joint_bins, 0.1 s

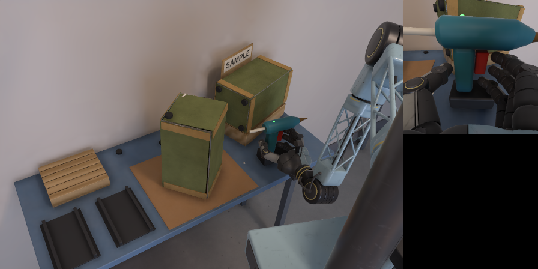R joints 29 73 11 129 147 96 -110, 689 -49 92, 98 17 -9, 17 -98 0, 73, tips 0 -49 176, 30 47 178, 0 47 178, -30 27 179. Torso joints 572. Base. Camera -243 426 986, 74 -16 -65, -19 -98 3

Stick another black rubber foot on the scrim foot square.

128 128 128 129 127 129 128 129 128 129 128 128 127 128 128 127 128 128 130 128 128 128 128 128
